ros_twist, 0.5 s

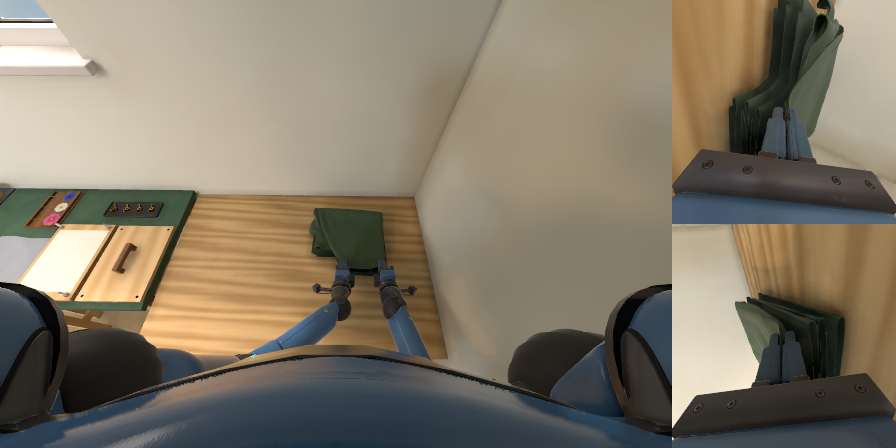R 471 -178 886, 88 2 -47, -47 -2 -88, 6. L 471 -27 887, 88 -8 -47, 46 -4 88, 6. Base. Head 0 57. Camera 100 0 1755, 54 0 -84, 0 -100 0

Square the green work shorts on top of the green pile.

right_twist: {linear: {x: -0.001, y: 0.001, z: 0.000}, angular: {x: 0.00, y: 0.00, z: 0.00}}
right_gripper: {position: 0.003}
left_twist: {linear: {x: -0.003, y: -0.001, z: 0.000}, angular: {x: 0.00, y: 0.00, z: 0.00}}
left_gripper: {position: 0.004}
cmd_vel: {linear: {x: 0.000, y: 0.000}, angular: {z: 0.000}}
head: {pan: 0.00, tilt: 0.00}
